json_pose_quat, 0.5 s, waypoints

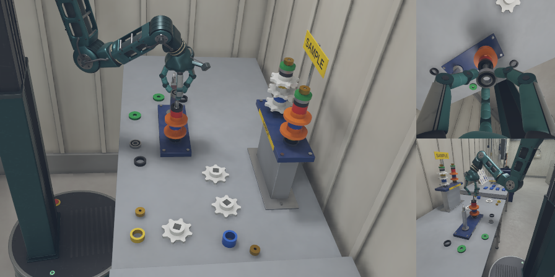R 413 -113 230, -1 0 -100, -92 -39 1, 37, tips 0 -25 152, 24 14 152, -24 14 152. Base. Camera 158 -1297 995, 24 75 -62, 97 -24 9
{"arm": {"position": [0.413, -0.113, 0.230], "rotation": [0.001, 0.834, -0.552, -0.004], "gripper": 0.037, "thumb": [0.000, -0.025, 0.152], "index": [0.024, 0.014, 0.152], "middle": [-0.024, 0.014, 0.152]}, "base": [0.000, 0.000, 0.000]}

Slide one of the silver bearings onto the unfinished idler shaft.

{"arm": {"position": [0.416, -0.111, 0.222], "rotation": [-0.002, 0.834, -0.552, 0.000], "gripper": 0.022, "thumb": [0.000, -0.019, 0.150], "index": [0.017, 0.010, 0.149], "middle": [-0.017, 0.010, 0.149]}}
